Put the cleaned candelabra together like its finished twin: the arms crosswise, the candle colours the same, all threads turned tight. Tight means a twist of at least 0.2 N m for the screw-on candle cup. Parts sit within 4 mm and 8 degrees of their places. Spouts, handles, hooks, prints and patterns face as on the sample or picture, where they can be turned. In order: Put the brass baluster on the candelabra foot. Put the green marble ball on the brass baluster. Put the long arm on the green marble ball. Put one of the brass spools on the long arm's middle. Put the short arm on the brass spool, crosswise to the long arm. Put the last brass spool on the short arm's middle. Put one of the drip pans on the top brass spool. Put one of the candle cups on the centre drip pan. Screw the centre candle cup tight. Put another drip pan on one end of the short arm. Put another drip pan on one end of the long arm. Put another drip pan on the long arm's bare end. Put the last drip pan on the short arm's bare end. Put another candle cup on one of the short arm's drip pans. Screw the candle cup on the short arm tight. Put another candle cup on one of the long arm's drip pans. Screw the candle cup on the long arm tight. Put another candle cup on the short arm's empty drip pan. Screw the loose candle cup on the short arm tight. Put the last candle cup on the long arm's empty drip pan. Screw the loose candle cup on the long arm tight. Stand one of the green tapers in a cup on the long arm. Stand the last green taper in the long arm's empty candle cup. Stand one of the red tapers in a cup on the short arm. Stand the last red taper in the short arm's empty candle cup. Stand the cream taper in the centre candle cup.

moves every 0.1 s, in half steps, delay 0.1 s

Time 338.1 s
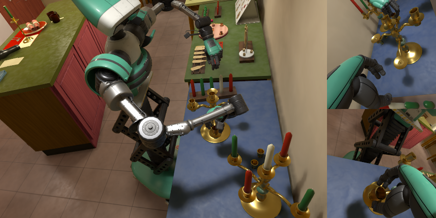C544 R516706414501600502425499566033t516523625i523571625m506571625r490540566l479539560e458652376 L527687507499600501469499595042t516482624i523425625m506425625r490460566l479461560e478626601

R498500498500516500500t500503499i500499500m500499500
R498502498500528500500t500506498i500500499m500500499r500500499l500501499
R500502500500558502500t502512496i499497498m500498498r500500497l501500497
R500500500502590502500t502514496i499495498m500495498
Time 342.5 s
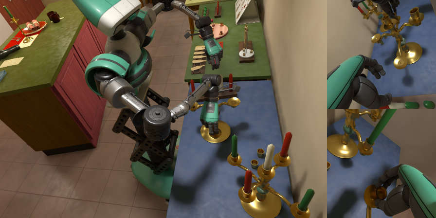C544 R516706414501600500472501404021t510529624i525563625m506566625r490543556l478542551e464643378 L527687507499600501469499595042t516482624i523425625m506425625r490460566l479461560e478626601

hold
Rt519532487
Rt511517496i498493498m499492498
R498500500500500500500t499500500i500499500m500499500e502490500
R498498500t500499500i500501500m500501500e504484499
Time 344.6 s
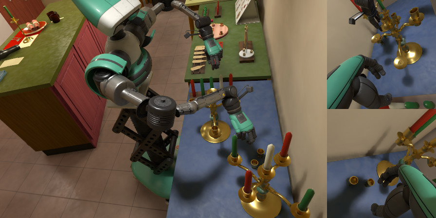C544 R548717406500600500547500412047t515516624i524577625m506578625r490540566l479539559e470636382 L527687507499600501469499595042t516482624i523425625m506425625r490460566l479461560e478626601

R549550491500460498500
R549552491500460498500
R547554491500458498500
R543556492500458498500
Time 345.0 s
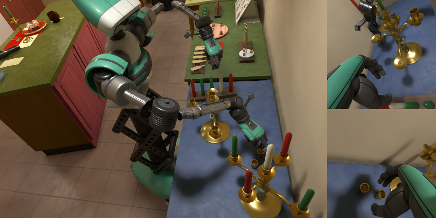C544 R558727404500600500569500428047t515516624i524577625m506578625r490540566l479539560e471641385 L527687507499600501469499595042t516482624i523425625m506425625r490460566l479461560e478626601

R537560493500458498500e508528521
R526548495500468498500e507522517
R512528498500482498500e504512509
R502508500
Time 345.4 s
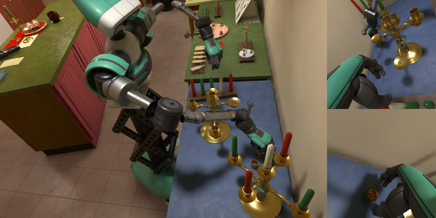C544 R565738402500600500585500448047t515516624i524577625m506578625r490540566l479539560e473646389 L527687507499600501469499595042t516482624i523425625m506425625r490460566l479461560e478626601

hold
hold
hold
hold
R500520502t500505500i500496500m500495500
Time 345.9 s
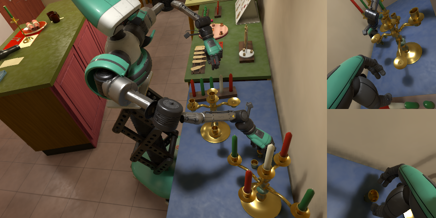C544 R565738402501600500586499449047t515516624i524577625m506578625r490540566l479539560e473646389 L527687507499600501469499595042t516482624i523425625m506425625r490460566l479461560e478626601

R500538502
R500546502i500496500m500495500
R502536500t500503500i500496500m500495500
R500522500t500503500i500496500m500495500
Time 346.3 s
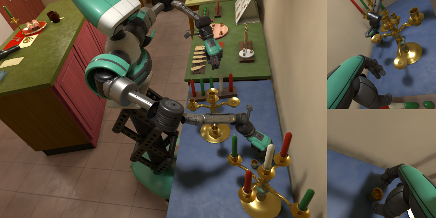C544 R565744402500600500586500449038t515520624i524574625m506573625r490540566l479539560e474650392 L527687507499600501469499595042t516482624i523425625m506425625r490460566l479461560e478626601

R498508500i500496500m500495500
Rt500503500i500496500m500495500
Rt500503500i500496500m500495500
Rt500503500i500496500m500495500
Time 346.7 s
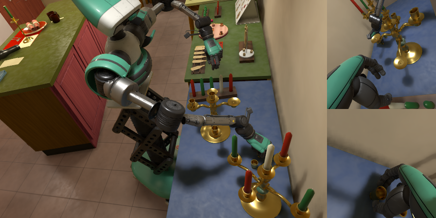C544 R565747403500600500586499449030t515523624i524569625m506567625r490540566l479539560e474652393 L527687507499600501469499595042t516482624i523425625m506425625r490460566l479461560e478626601

Rt500503500i500496500m500499500
Rt500499500i500496500m500501499
Ri500501500m500499499
Rt500505499i500499499m500495498r500500499l500500499
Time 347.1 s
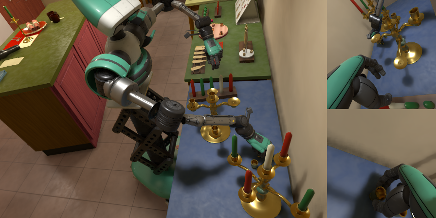C544 R565747403501600500586499449026t515524624i524565625m506565626r490540566l479539560e474652393 L527687507499600501469499595042t516482624i523425625m506425625r490460566l479461560e478626601

Rt501511498i499497499m500493499r500500497l500500497
Rt500507499i500498499m500496499l501500497
Ri500498500r500500497
Rt500508499i500497500m500495499r500500497l501501498
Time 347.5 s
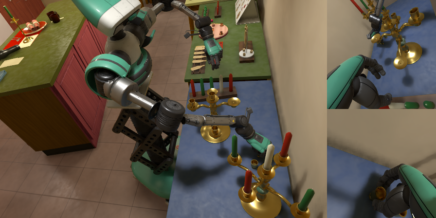C544 R565747403501600500586499449024t515525624i524565625m507564625r490540564l479539557e474652393 L527687507499600501469499595042t516482624i523425625m506425625r490460566l479461560e478626601

R500490500500498500500t500509498i499496499m499495498l500500498
R500472500500492500500t500510498r500500497l500500498
R500452502500482500500t500511498i499495499m500493498r500500497l500500498
R497436505500470500500m500493498l500501498e484454458
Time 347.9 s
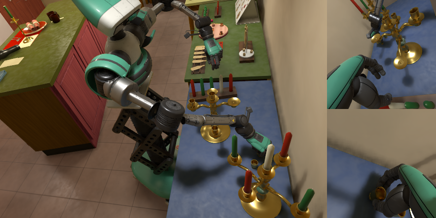C544 R565745403501600500587499450024t515525624i523564625m506563625r491540561l479540555e474651392 L527687507499600501469499595042t516482624i523425625m506425625r490460566l479461560e478626601

R495426507500462498500t500512498r500501497l500501498e482446455
R494422511500460500500t500514497i499494498m500492497l500501498
R491426516500460500500t500515496
R490426522502460500500r499501499l500501499
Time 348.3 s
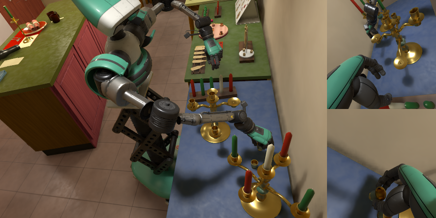C544 R564731404501600499596499472023t515525625i523564625m506563626r491541557l479541552e470641384 L527687507499600501469499595042t516482624i523425625m506425625r490460566l479461560e478626601

R488428525502460500500l500501499
R487430529500460500500m499491496r499501499e484460479
R482434534500460500500e482460481
R481436538500460502500
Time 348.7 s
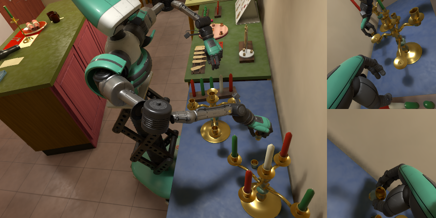C544 R562717408501600500600499499023t515526624i523564625m507563626r490541556l478542551e465633378 L527687507499600501469499595042t516482624i523425625m506425625r490460566l479461560e478626601

R479440542500460502500r500502500
R478444545500458500500
R474446547502458500500
R474448547500460500500
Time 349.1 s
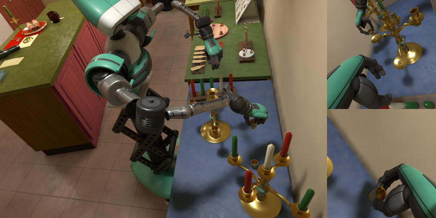C544 R558705417501600500596499527023t515525624i523564625m506563625r490543556l478542551e462628375 L527687507499600501469499595042t516482624i523425625m506425625r490460566l479461560e478626601

R473452552500460500500
R471456554500460502500
R471458554500460502500e502494502
R472458556500460500500e505488505
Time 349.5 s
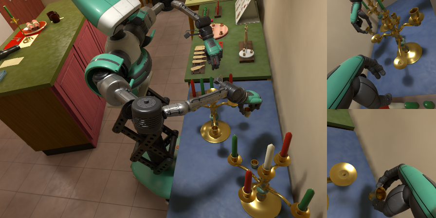C544 R553696427501600500585499552023t515525624i523564625m506563625r490543556l478542551e461626374 L527687507499600501469499595042t516482624i523425625m506425625r490460566l479461560e478626601

R472458556500460500500
R472456558502460500500
R470472556500460502500
R472482556500460500500
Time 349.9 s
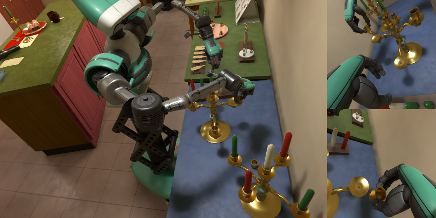C544 R548687438500600500568500573023t515525624i523564625m506563625r490543556l478542551e462624375 L527687507499600501469499595042t516482624i523425625m506425625r490460566l479461560e478626601

R479492542500470500500
R490496522502484500500
hold
hold
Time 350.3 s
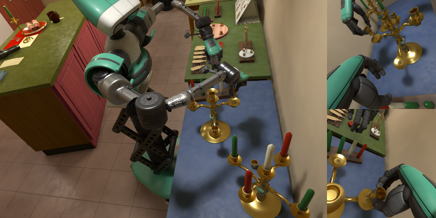C544 R544685447500600501551499586023t515525624i523564625m506563625r490543556l478542551e464626377 L527687507499600501469499595042t516482624i523425625m506425625r490460566l479461560e478626601

hold
R500518498498502500500
R500534498496502501500
R500538498
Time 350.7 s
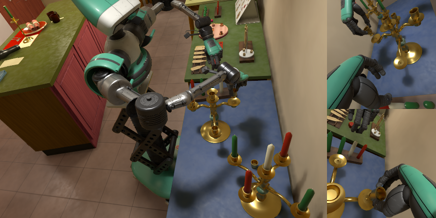C544 R544686447500600501551499586023t515525624i523564625m506563625r490543556l478542551e464626377 L527687507499600501469499595042t516482624i523425625m506425625r490460566l479461560e478626601

R500528500
R500522500t499514497
R498516500e502500502
R500506500
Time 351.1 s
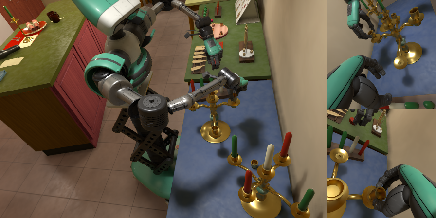C544 R543693447500600499552501586023t515525624i523564625m506563625r490543556l478542551e465629377 L527687507499600501469499595042t516482624i523425625m506425625r490460566l479461560e478626601

hold
hold
hold
R500502498500514500500
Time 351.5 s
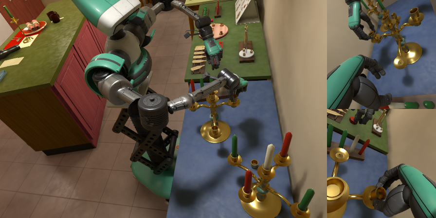C544 R543694447500600499552501586023t515526624i523564625m506563625r490543556l478542551e465628377 L527687507499600501469499595042t516482624i523425625m506425625r490460566l479461560e478626601

R500502500500530500500
R500502498500550500500
R500502498500566500500
R500504498500574500500
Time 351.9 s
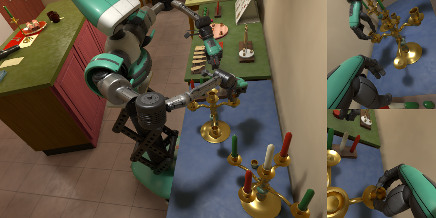C544 R544694447500600499571500571023t514526624i523564625m506563625r490543556l478542551e464625377 L527687507499600501469499595042t516482624i523425625m506425625r490460566l479461560e478626601

R498504498500580500500
R500504498500584500500
R500504498500590500500
R500504498498600500500
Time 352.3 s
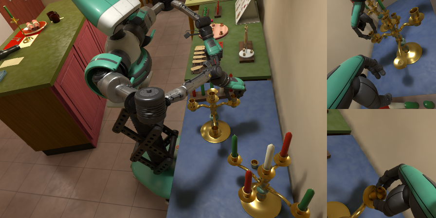C544 R544694446500600500597500523023t514526624i523564625m506563625r490543556l478542551e465621378 L527687507499600501469499595042t516482624i523425625m506425625r490460566l479461560e478626601

R499504496498610500500e551506556
R497504496498614500500
R497504496498614500500e557508579
R498504498498614500500
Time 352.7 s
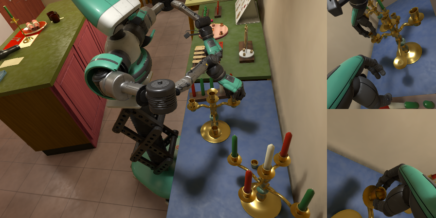C544 R544693446501600499587499451023t514526624i523564625m506563625r490543556l478542551e474622387 L527687507499600501469499595042t516482624i523425625m506425625r490460566l479461560e478626601

R498504498498612502500
R497504496500612502500e542532586
R498504498498594502500
R496504499498554502500
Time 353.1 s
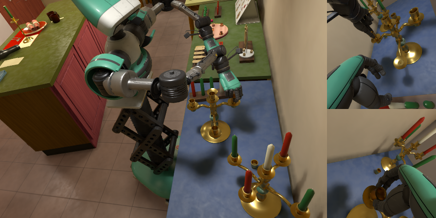C544 R544693446501600499529499404023t514525625i523563625m506563625r490543556l478542551e483626403 L527687507499600501469499595042t516482624i523425625m506425625r490460566l479461560e478626601

hold
hold
R498500498500496502500t501512497i500496499m500493498
R498498500500492502500t500505499i500499500m500497499
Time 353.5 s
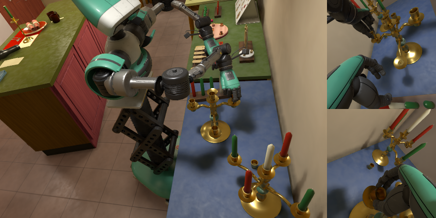C544 R544693446501600498515498401023t514525625i523563625m506563625r490543556l478542551e485628408 L527687507499600501469499595042t516482624i523425625m506425625r490460566l479461560e478626601

R498498500500484502500t499500500i500501500m500501500
R498498500500472502500t499499500
R498498500500440500500t499498500i500502500m500502500e485478460
R498498500500410500500t499498500i500502500m500502500
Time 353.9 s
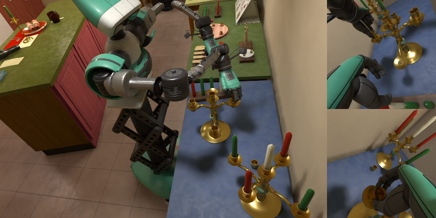C544 R544693446500600499530499404026t514523625i524565625m506564625r490543556l478542551e484627406 L527687507499600501469499595042t516482624i523425625m506425625r490460566l479461560e478626601

R498498500500392500500t500495500i500505500m500506500r500499501l500500501
R498498500500386500500t501497500i500505500m500507500r500498503l501498503e450482416
R498498500500386500500t501499500i500505500r500497504l500499503
R498498500502386500500r500498506l501498505e442486425
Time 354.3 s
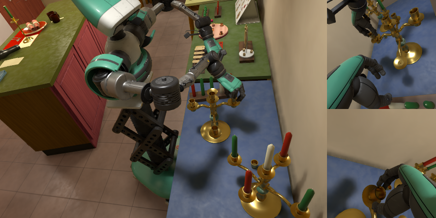C544 R543693446500600498586499450035t514520625i524570625m506571625r490542558l478541553e477623392 L527687507499600501469499595042t516482624i523425625m506425625r490460566l479461560e478627601

R500500500502386500500t501501500r500500504l500499503
R500498502502388500500r500500504e452494450
R500498502502400500500l500500502e468488469
R502496500502412500500t500501500r500500502
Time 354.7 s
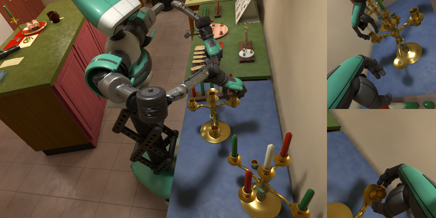C544 R543693446500600498597500525036t515521625i524572625m506572625r490541564l478539556e466621379 L527687507499600501469499595042t516482624i523425625m506425625r490460566l479461560e478626601

R502498500502422500500r500500502
R502498500502424500500l501500502
R504498499502424500500e506554499
R502498498500420500500e514576508
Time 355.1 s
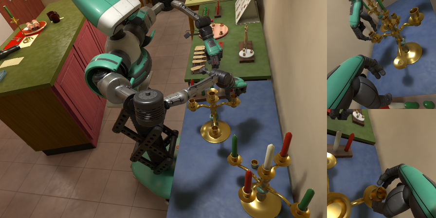C544 R543693446500600499570501572036t515521625i524572625m506572625r490540566l479539559e464622376 L527687507499600501469499595042t516482624i523425625m506425625r490460566l479461560e478626601

R499500496500406500500e527582526
R502498498500394500500
R500502500500386500500
R500502502500384500500
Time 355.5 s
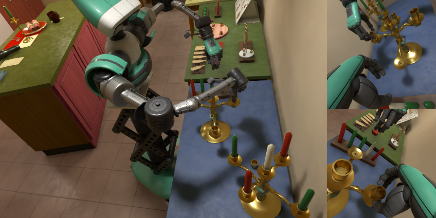C544 R543693446500600499512501599035t515521625i524572625m506572625r490540566l479539559e469636381 L527687507499600501469499595042t516482624i523425625m506425625r490460566l479461560e478626601

R500500502500384500500
R500500502500396500500e563486613
R500498502498434500500
hold
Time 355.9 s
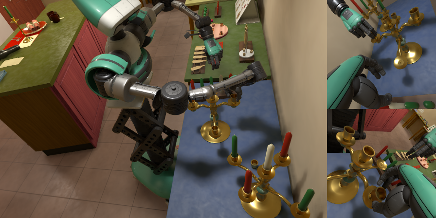C544 R543693447499600501442499581035t515521625i524572625m506572625r490540566l479539559e482638400 L527687507499600501469499595042t516482624i523425625m506425625r490460566l479461560e478626601

hold
hold
Rt500502500m500499500
R500500500500502500500t500507500i500495501m500494500
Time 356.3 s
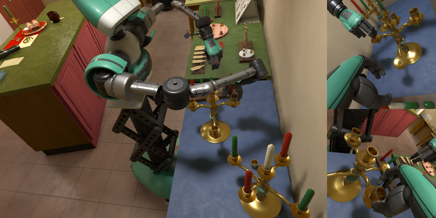C544 R543693446499600499438500578035t515522625i524572625m506572625r490540566l479539559e484636405 L527687507499600501469499595042t516482624i523425625m506425625r490460566l479461560e478626601

R500500502500508500500t500512500i500489501m500488500
R500502500500516500500t500506500i500488500
R498504500500528500500t500500499i500493499m500500499
R500504498500558498500t500507498i499497499m500497498
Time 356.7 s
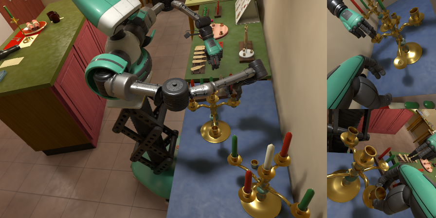C544 R543693447499600499444500583024t515525626i524564626m506565627r490540566l479539559e483636403 L527687507499600501469499595042t516482624i523425625m506425625r490460566l479461560e478626601

R499502496500590498500t501514496i499496498m500495497r500500498l500500498e446498402
R499500496500610500500t502519495i499494498m500492498r500500497
R500500498500614500500t502518495i499492497l501500497e433480409
R498500498502608500500t503517496m500491497r500500497
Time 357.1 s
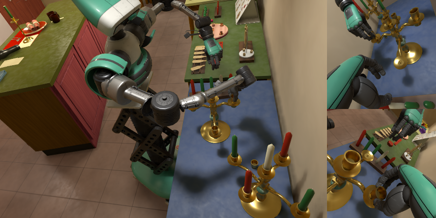C544 R543694446500600499501501600023t514528624i525564626m506566626r490540564l479540558e474636387 L527687507499600501469499595042t516482624i523425625m506425625r490460566l479461560e478626601

R498500500502602498500t503516496i498491498r500500497l501501498
R498500500502594500500i498491498l500500498e465454466
R498500500502586500500r500500497l500500498
R498502500500580500500e488468490
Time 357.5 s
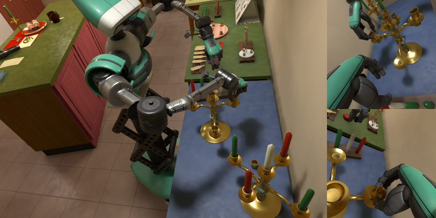C544 R543693446500600499564501577022t514528624i525564626m506566626r490540561l479540555e464630376 L527687507499600501469499595042t516482624i523425625m506425625r490460566l479461560e478627601

R498502500498582500500t504516496r500501497l500501498
R498502498498586500500
R498502498500590498500
R498502498500600498500r500501498l500501498
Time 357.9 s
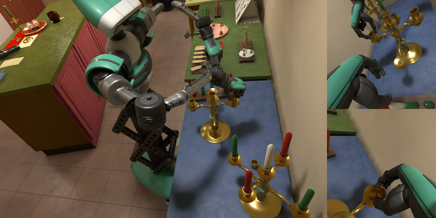C544 R543693446500600499595501531022t515528624i525565626m506566626r490541558l479541553e464625376 L527687507499600501469499595042t516482624i523425625m506425625r490460566l479461560e478627601

R498502498500610500500
R498502500498616500500e559504567
R498504500498616500500i498490497r499501499
R498504498498616500500e558510585
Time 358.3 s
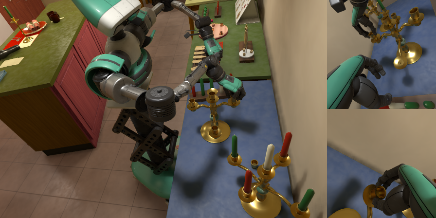C544 R543693446500600500591499458022t516528625i525565626m506566626r490542556l478542551e472627384 L527687507499600501469499595042t516482624i523425625m506425625r490460566l479461560e478627601

R498504498498616500500
R498504498496614503500e548518595
R498504498498604502500e538498589
R498502498498568502500
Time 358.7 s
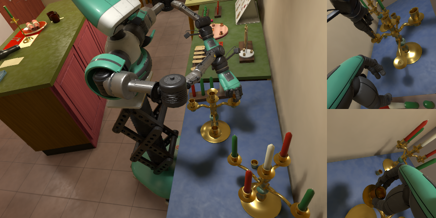C544 R543693447501600499535499406022t517528625i525565626m506565625r490542556l478542551e482630401 L527687507499600501469499595042t516482624i523425625m506425625r490460566l479461560e478626601

Rt500516495r500501500
hold
hold
Rt500516496m500493498
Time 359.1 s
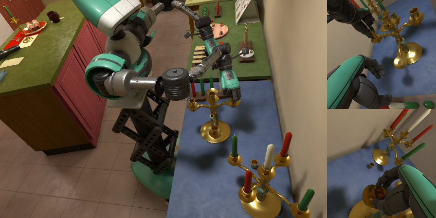C544 R543693446500600499515499401022t517527624i525565626m506565625r490543556l478542551e485628408 L527687507499600501469499595042t516482624i523425625m506425625r490460566l479461560e478626601

R498502500498496500500t500508499i499496499m500497499
R498500500498492500500t500501500i500501500m500501500
R498500498500484500500t500499500i500501500
R498500498500474500500t500498500i500501500m500501500
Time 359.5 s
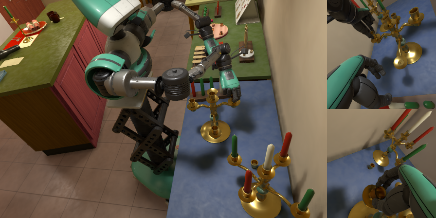C544 R543693447500600498519498402025t517526625i525566626m506566626r490543556l478542551e485628408 L527687507499600501469499595042t516482624i523425625m506425625r490460566l479461560e478626601

R500500498500444500500t499498500i500502500m500502500e485480460
R500500500500414500500t499497500i500503500m500504500
R500498498500396500500t499495500i499507500m500506500r500500503l500499501e462472424
R498498498500392500500t499497500i499505500m500504500r500498506l501498505
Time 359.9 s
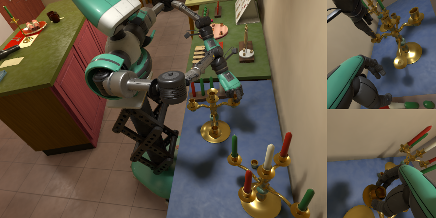C544 R543693446500600498559499419030t517523625i525569626m506569626r490543556l478542551e482625400 L527687507499600501469499595042t516482624i523425625m506425625r490460566l479461560e478627601

R500496500500392500500r500499504l500499504e447480420
R500498500502392500500t499500500r500498506l500499503
R500496502502394500500i500499500r500498504l500500502
R500500500502394500500e449498444
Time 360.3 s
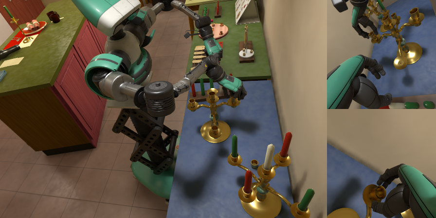C544 R543693446500600498598500481037t516521625i524573626m506572626r490541563l478540555e472622385 L527687507499600501469499595042t516482624i523425625m506425625r490460566l479461560e478626601

R502498500502402500500r500500502l501500502
R502498498502410500500e476486478
R502496500502418500500l500500502
R504496499502424500500
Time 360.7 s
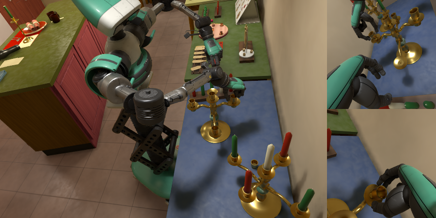C544 R543693446500600499589501545036t516521625i524572626m506572626r490540566l479540558e464621377 L527687507499600501469499595042t516482624i523425625m506425625r490460566l479461560e478626601

R504498499502426500500
R502498500500420500500e509572503
R502500498500412500500l501499501e517586515
R499502496500402500500
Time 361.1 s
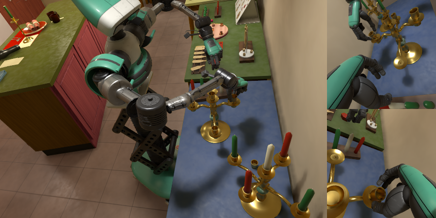C544 R543693447500600499554501584036t516521625i524572626m506572626r490540566l478540559e464627377 L527687507499600501469499595042t516482624i523425625m506425625r490460566l479461560e478626601

R502498498500396500500
R500500502500392500500
R500500502500392500500
R500502502500392500500e564498606
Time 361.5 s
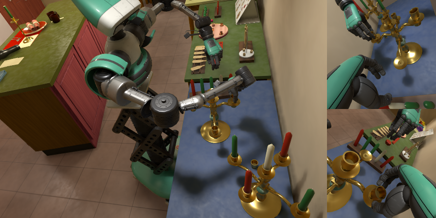C544 R543693446500600500486500599036t516521625i524572626m506572626r490540566l479539560e473638386 L527687507499600501469499595042t516482624i523425625m506425625r490460566l479461560e478626601

R500502500500392500500
R500498500498408500500e549482613
R500500500498446500500
R502498500496480499500
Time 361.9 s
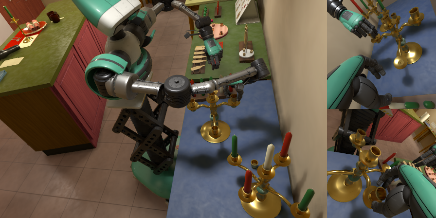C544 R543693447499600500428499569036t516521625i524572626m506572626r490540566l479539560e485637408 L527687507499600501469499595042t516482624i523425625m506425625r490460566l479461560e478626601

hold
hold
hold
hold
